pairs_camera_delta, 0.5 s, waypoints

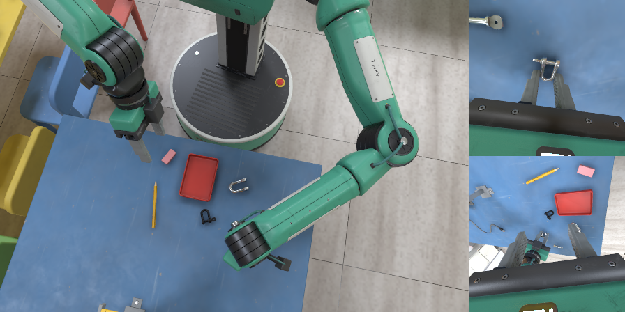R -168 -26 712, 11 63 77, 25 -77 59, 64. L 22 229 884, -2 26 97, -60 77 -22, 23. Camera 1727, 1 -27 -96

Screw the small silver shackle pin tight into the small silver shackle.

R: position x=+0 y=+0 z=+0 | L: position x=+0 y=-1 z=+0 grip=+15
